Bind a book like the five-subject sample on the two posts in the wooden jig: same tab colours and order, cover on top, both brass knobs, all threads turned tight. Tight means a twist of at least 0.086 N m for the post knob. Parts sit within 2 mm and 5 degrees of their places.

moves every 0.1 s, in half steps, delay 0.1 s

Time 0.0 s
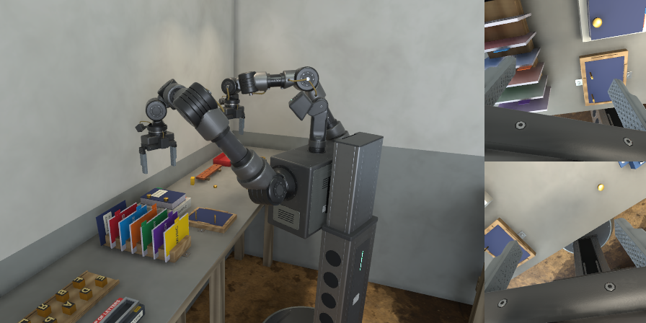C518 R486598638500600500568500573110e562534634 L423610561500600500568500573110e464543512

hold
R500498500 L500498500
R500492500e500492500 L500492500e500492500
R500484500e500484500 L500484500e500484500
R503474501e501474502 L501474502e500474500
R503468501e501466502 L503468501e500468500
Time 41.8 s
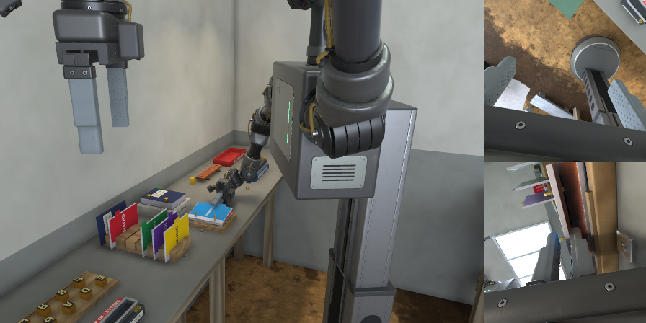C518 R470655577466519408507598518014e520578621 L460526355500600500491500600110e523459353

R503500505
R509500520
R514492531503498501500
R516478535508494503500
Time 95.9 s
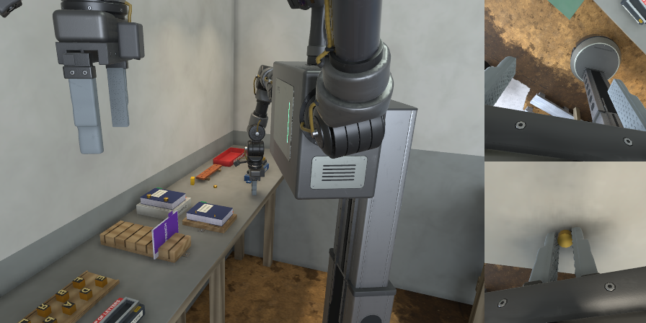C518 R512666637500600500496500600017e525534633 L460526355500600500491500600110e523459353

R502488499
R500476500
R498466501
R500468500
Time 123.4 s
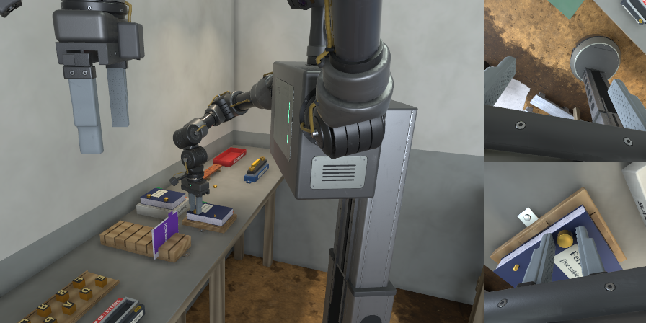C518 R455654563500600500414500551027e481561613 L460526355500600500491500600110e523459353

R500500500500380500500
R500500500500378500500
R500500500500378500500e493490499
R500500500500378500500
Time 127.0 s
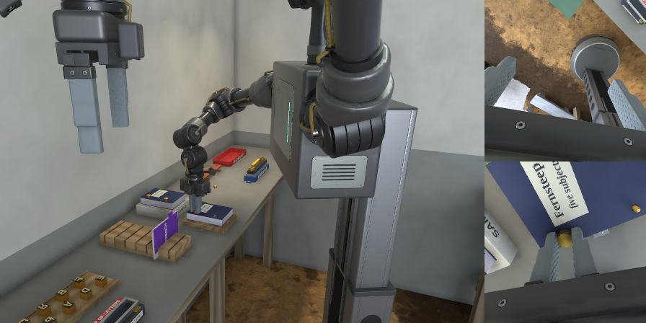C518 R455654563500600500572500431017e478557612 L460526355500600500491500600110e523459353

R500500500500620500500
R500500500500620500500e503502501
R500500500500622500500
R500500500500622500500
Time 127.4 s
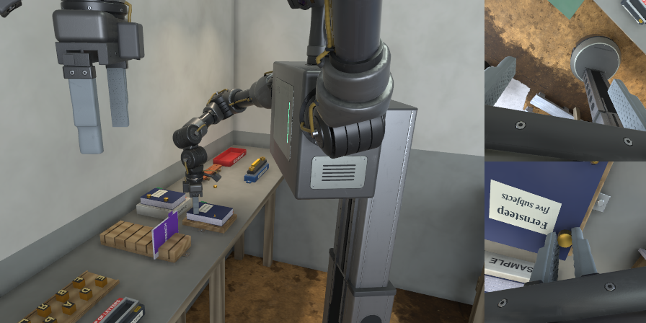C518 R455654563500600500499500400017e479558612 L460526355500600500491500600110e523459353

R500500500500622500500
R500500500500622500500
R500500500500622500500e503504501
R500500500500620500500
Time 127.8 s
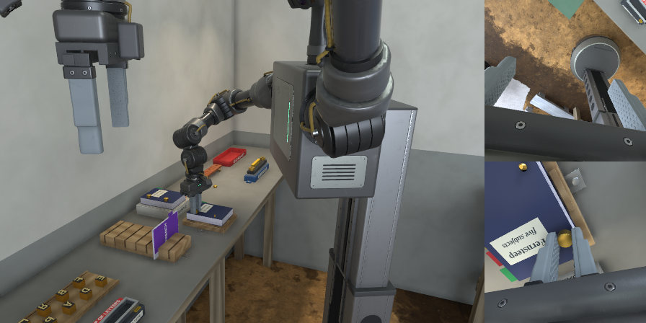C518 R455654563500600500426500432017e480560613 L460526355500600500491500600110e523459353

R500500500500620500500
R500500500500620500500
R500500500500620500500e500500500
R500500500500620500500
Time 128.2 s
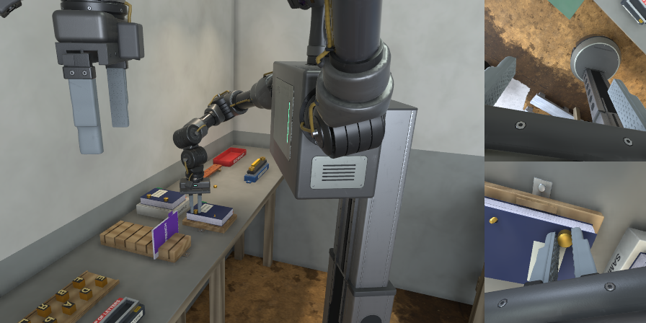C518 R455654563500600500400500507017e481561613 L460526355500600500491500600110e523459353

R500500500500622500500
R500500500500622500500
R500500500500620500500
R500500500500620500500
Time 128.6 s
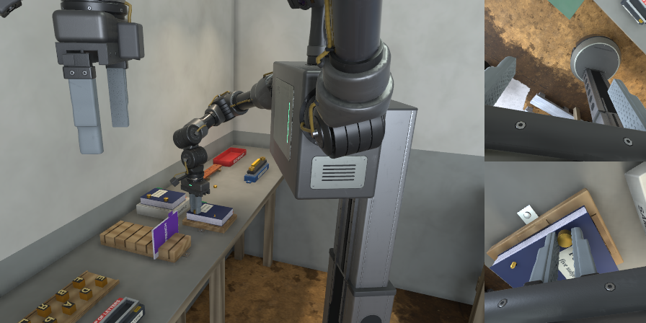C518 R455654563500600500436500577017e481562613 L460526355500600500491500600110e523459353

R500500500500622500500
R500500500500622500500
R500500500500614500500e499502498
R500500500500576500500
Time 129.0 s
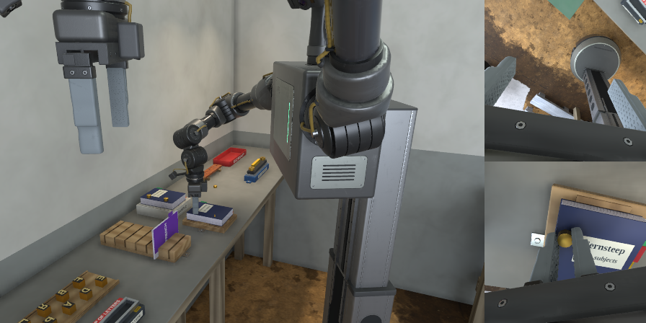C518 R455654563500600500512500599017e482563613 L460526355500600500491500600110e523459353

R500500500500534500500
hold
hold
R500500500500500500510
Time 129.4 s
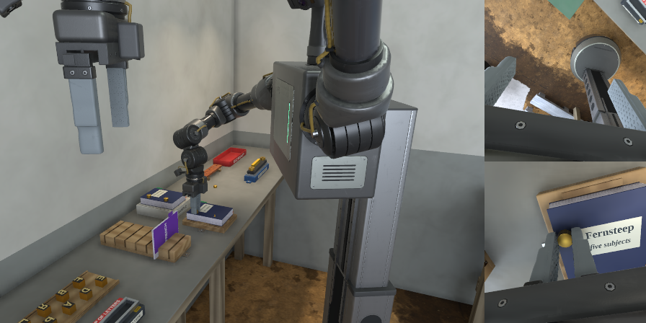C518 R455654563500600500535500594017e482563613 L460526355500600500491500600110e523459353

hold
hold
hold
R500500500500492500500
R500500500500454500500
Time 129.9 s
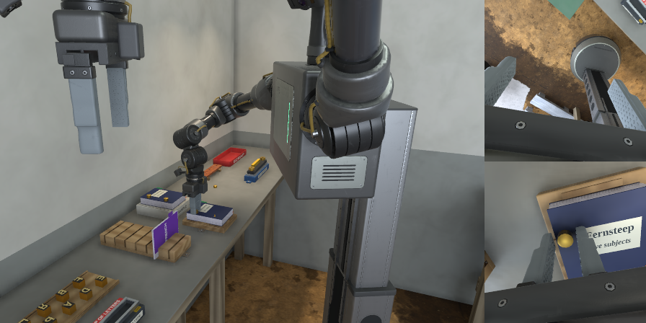C518 R455654563500600500535500594027e482563613 L460526355500600500491500600110e523459353

R500500500500412500500
R500500500500386500500
R500500500500378500500
R500500500500376500500e493490499
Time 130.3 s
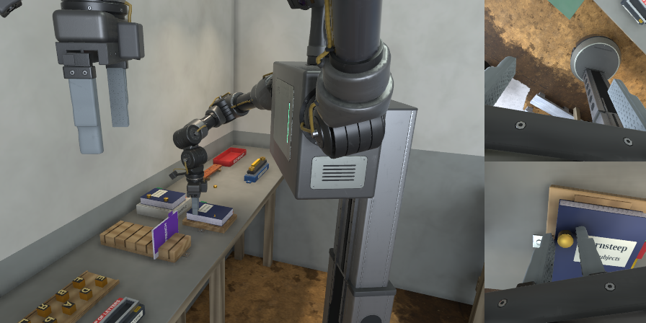C518 R455654563500600500478500598027e482563613 L460526355500600500491500600110e523459353

R500500500500378500500
R500498500500378500500
R500500500500378500500
R500500500500378500500
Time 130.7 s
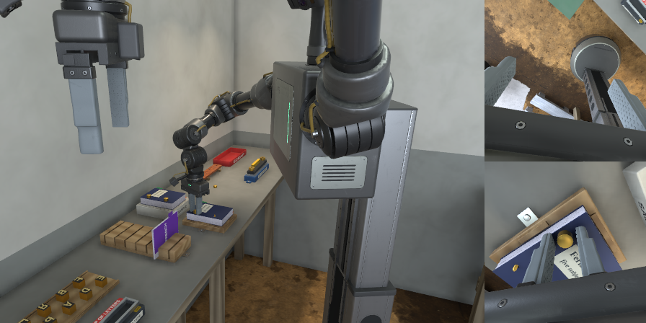C518 R455654563500600500414500551027e481561613 L460526355500600500491500600110e523459353

R500500500500378500500
R500500500500378500500
R500500500500378500500e496492500
R500500500500378500500
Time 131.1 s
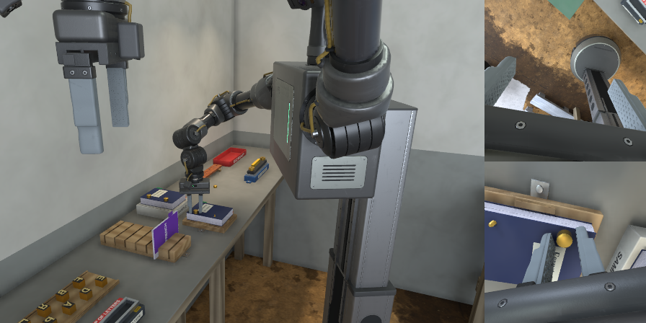C518 R455654563500600500404500471027e480560612 L460526355500600500491500600110e523459353

R500498500500378500500
R502500499500378500500
R502500499500378500500e494488501
R500500500500378500500
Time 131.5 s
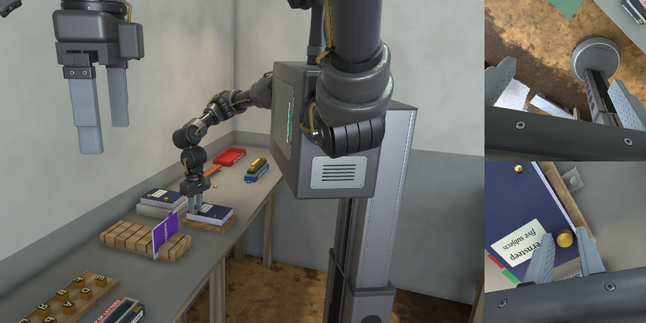C518 R455654563500600500456500410027e479559612 L460526355500600500491500600110e523459353

R500498500500386500500
R500500500500424500500
R500500500498466501500
hold
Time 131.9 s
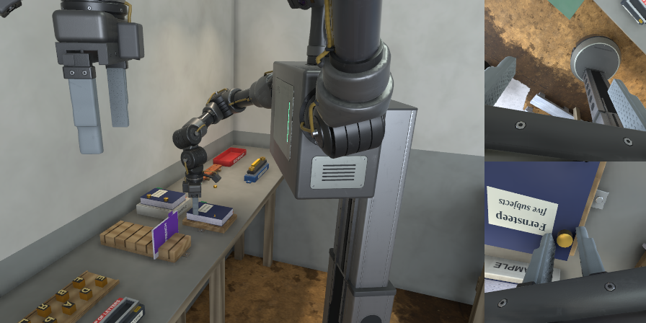C518 R455654563500600500518500402027e479558612 L460526355500600500491500600110e523459353

R501500502500500500481
hold
hold
hold
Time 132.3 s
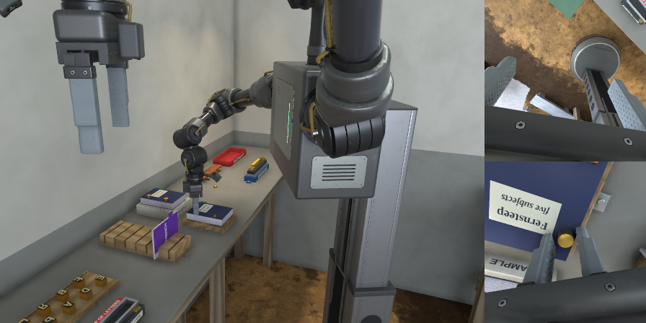C518 R455654563500600500519500402017e479558612 L460526355500600500491500600110e523459353

hold
hold
R500500500500506500500
R500500500500542500500
R500500500500582500500
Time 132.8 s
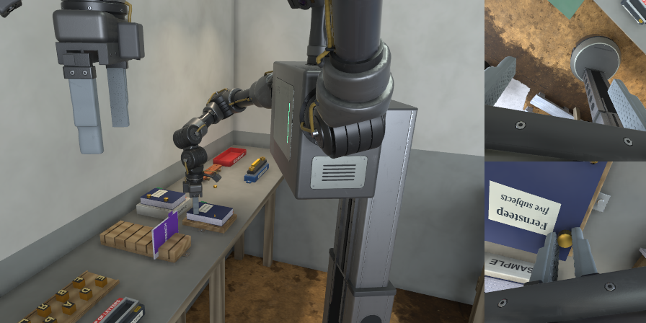C518 R455654563500600500516500401017e479558612 L460526355500600500491500600110e523459353

R500500500500606500500
R500500500500610500500
R500500500500610500500
R500500500500614500500e500500500
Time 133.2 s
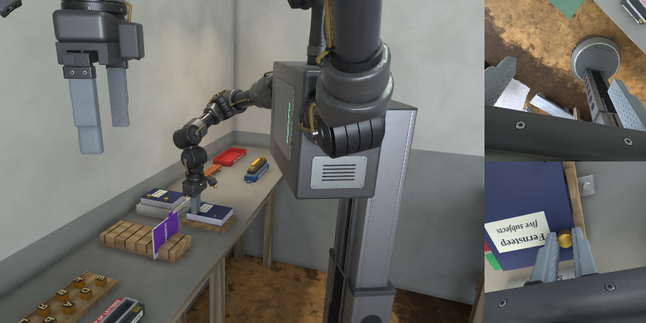C518 R455654563500600500449500414017e480560613 L460526355500600500491500600110e523459353

R500500500500614500500
R500500500500612500500
R500500500500612500500
R500500500500610500500
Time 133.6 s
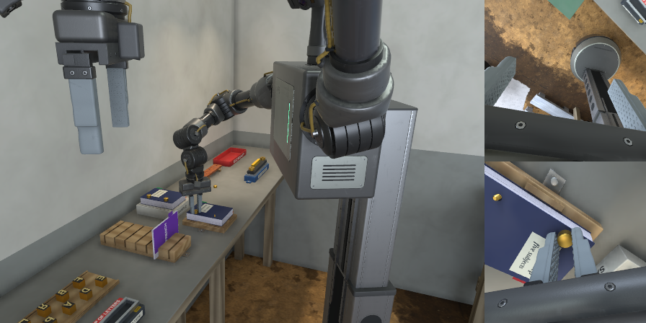C518 R455654563500600500404500473017e480560613 L460526355500600500491500600110e523459353

R500500500500602500500
R500500500500594500500
R500500500500590500500
R500500500500590500500e500500500
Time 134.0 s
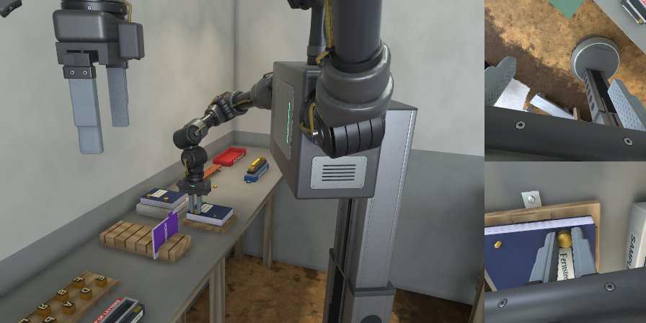C518 R455654563500600500408500539017e481562613 L460526355500600500491500600110e523459353

R500500500500590500500
R500500500500586500500
R500500500500558500500
hold
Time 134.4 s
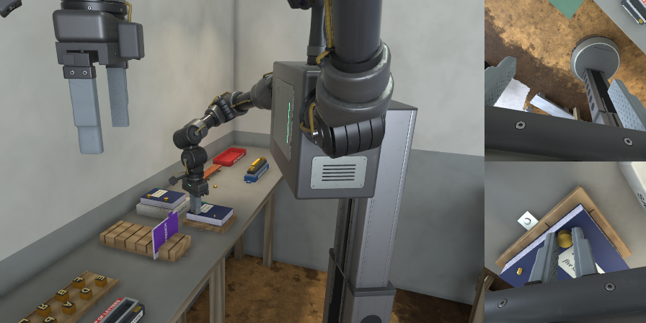C518 R455654563500600500444500583017e481562613 L460526355500600500491500600110e523459353

hold
hold
R500500500500522500500
R500500500500544500500
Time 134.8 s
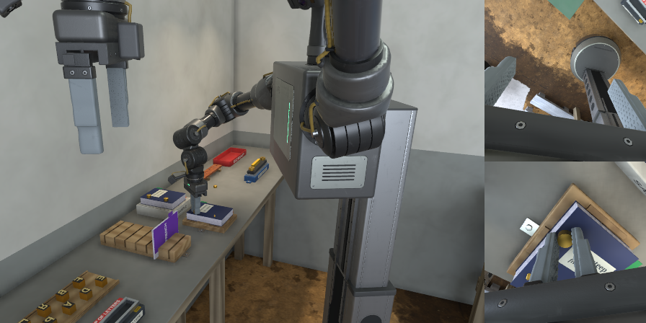C518 R455654563500600500449500586017e481562613 L460526355500600500491500600110e523459353

R500500500500558500500
R500500500500556500500
R500500500500538500500
hold
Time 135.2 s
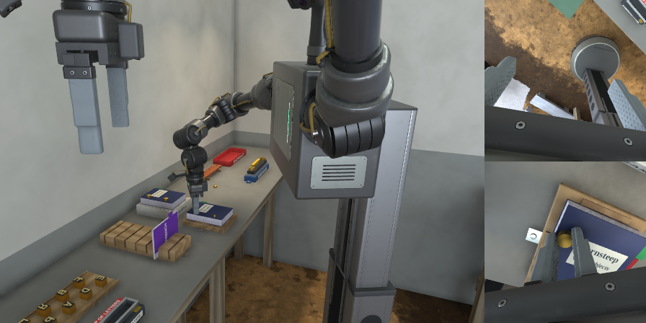C518 R455654563500600500482500598017e482563613 L460526355500600500491500600110e523459353

hold
hold
R500500500500502500510
R500500500500502500509
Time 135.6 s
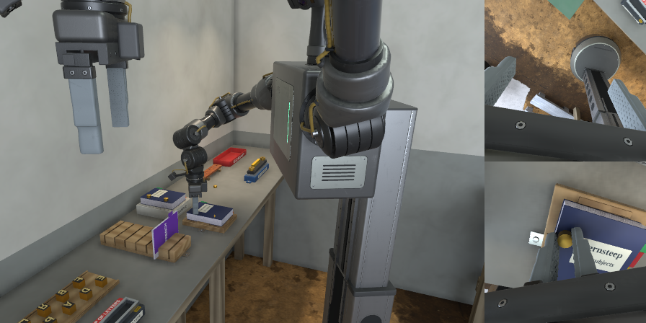C518 R455654563500600500485500599020e482563613 L460526355500600500491500600110e523459353

hold
hold
R501490502
R501474502e493476503
R502466519500492500500e505466515
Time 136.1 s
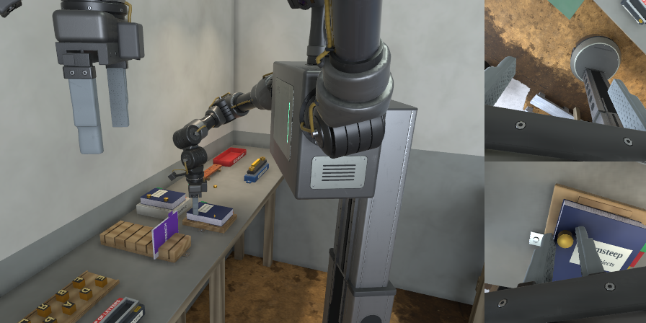C518 R455653564500600500486500599026e482561613 L460526355500600500491500600110e523459353

R506468548500480500500e528460531
R513480582500470500503e556460545
R514490603500462500500
R516498616500458500504
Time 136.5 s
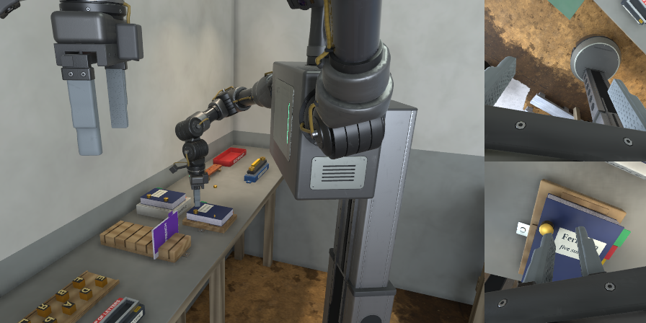C518 R455648571500600500475500597026e486556618 L459527355500600500491500600110e523459353

R516502616500458500500
R516500616500458500500
R516500612500458500500
R514500612500458500500
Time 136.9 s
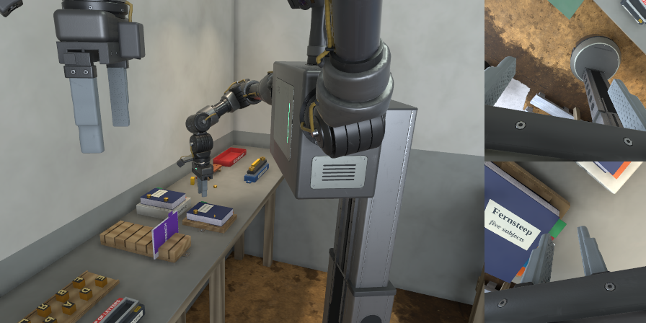C518 R459648597500600500446500584030e503547627 L460526355500600500491500600110e523459353

R515500614500458500500
R516500616501458502504
R516500616501458502500
R517500613500458500505
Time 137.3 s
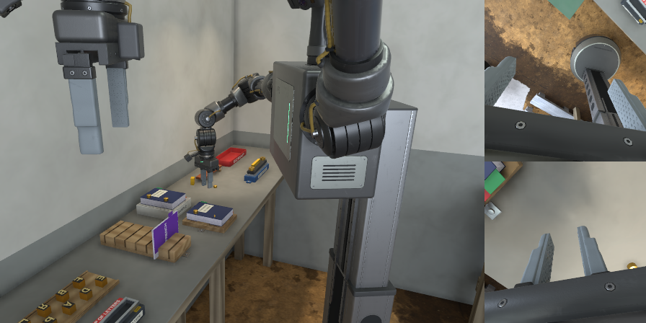C518 R461648619500600499425500566030e511542630 L460526355500600500491500600110e523459353

R516500612502458499500
R514502612503458501500
R516506612503458501500
R515522599500462500500
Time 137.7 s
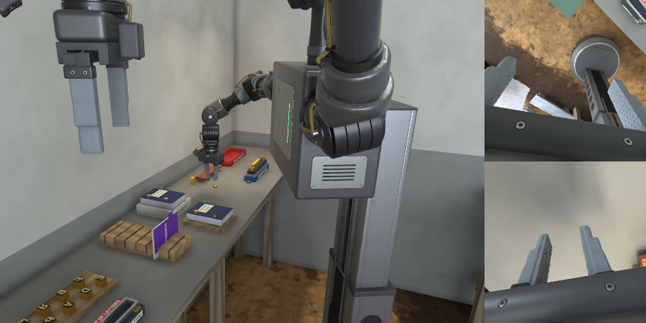C518 R464648641500600500410500543035e512542630 L460526355500600500491500600110e523459353

R511544576500468500500
R506558552500478500500
R503554530503486501500
R501536513
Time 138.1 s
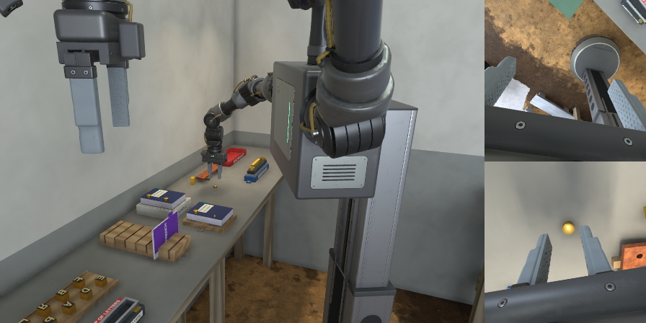C518 R466657656500600499403500524035e506549628 L460526355500600500491500600110e523459353

R500516504
R500504500500500500500
hold
R500500500
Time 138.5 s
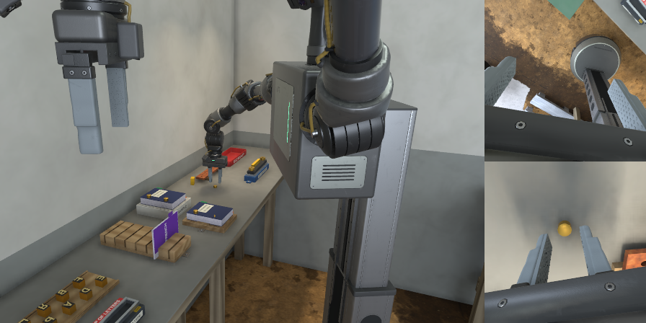C518 R466660656500600500403500523035e505551627 L460526355500600500491500600110e523459353

R500502500
R500512500
R501522497
R501528497e483512492
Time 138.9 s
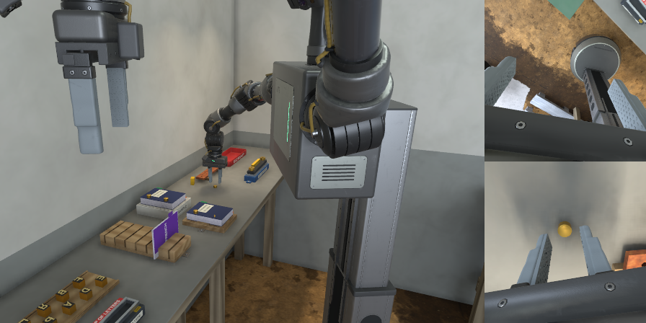C518 R466661656500600500403500523035e504553627 L460526355500600500491500600110e523459353

R501528497e485514491
R499518498
hold
hold
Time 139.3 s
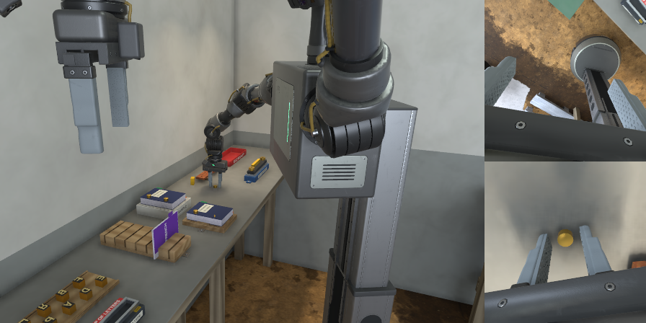C518 R466666656500600500403500523035e502554626 L460526355500600500491500600110e523459353

R500500500500500500465
hold
R500500500
hold
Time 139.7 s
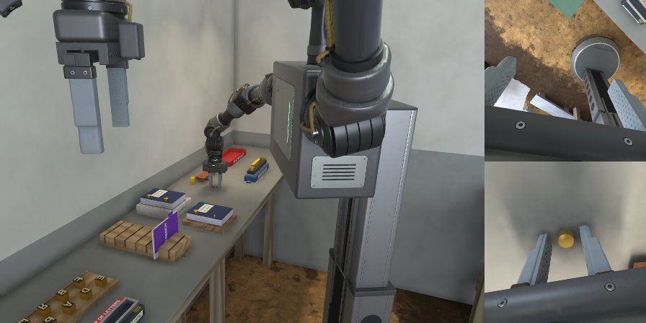C518 R466666656500600500403500523024e502555625 L460526355500600500491500600110e523459353

hold
hold
R500498500
R500486500
R500474500
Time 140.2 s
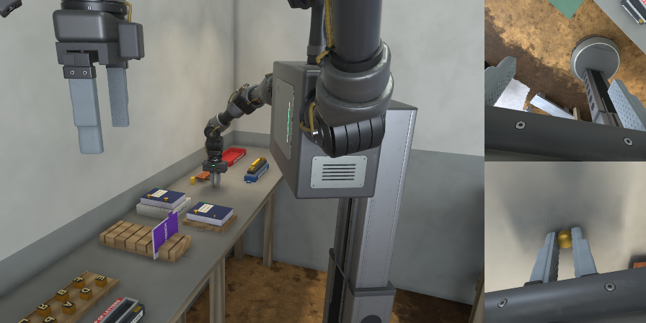C518 R466666656500600500403500523017e503554626 L460526355500600500491500600110e523459353

R500468500
R500468500
R500478500
hold
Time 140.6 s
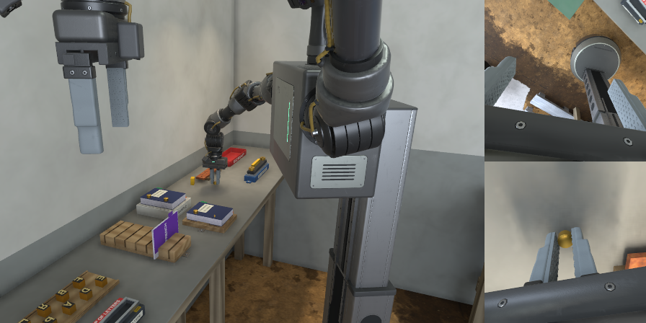C518 R466660656500600500403500523017e505550627 L460526355500600500491500600110e523459353

hold
hold
R501484493500496500500
R500466487500492500500
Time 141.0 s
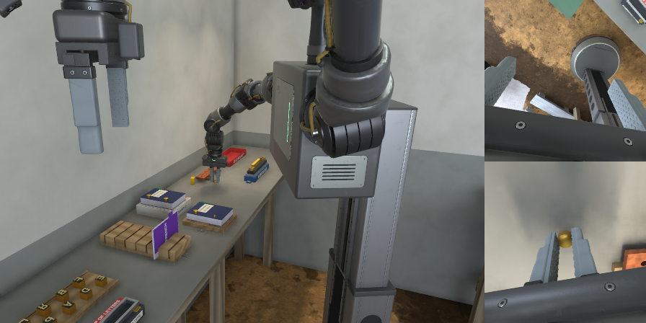C518 R466659656500600500403500523017e505549628 L460526355500600500491500600110e523459353

R502438475500486500500
R503422459500480500500
R504426432500474500500
R506446407500468500500
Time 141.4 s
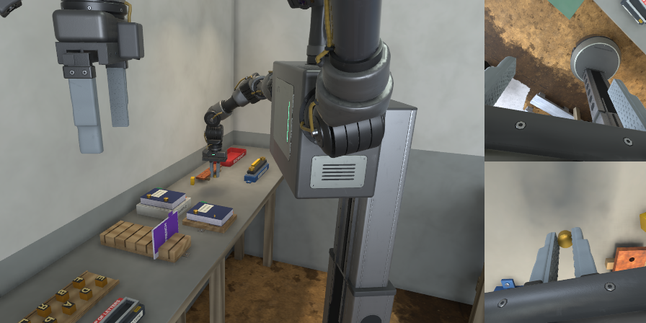C518 R466649652500600500401500514017e511542630 L460526355500600500491500600110e523459353

R508472388499466498500
R508490384499466498500
R507500380497466499500
R506502378498466501500
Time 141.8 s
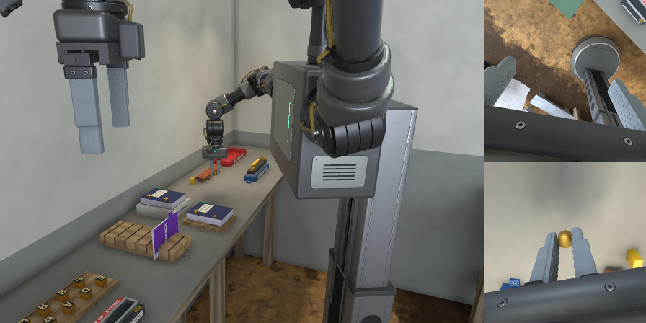C518 R468642632500600501400500492017e517537632 L460526355500600500491500600110e523459353

R508500378498466501500
R508500378500468500500
R508500378499468498500
R506500378499466498500
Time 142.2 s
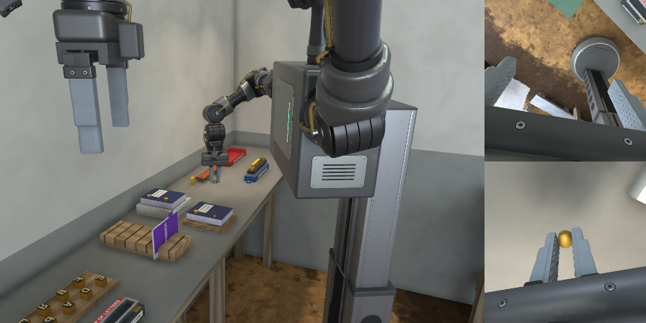C518 R470642606500600501405500468017e513540631 L460526355500600500491500600110e523459353

R507500380499466498500
R508500382500468500500e429536475
R508502382500468500500
R507500380498466501500
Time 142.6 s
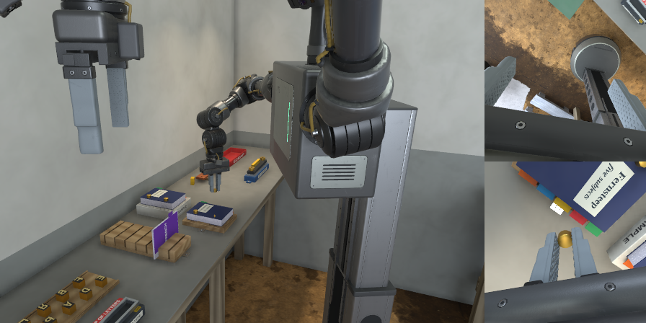C518 R471642585500600501414500450017e504546628 L460526355500600500491500600110e523459353

R507504387499468498500
R505508396499470498500e403538443
R504516421500476500500e416522446
R503520450500478500500e440506461
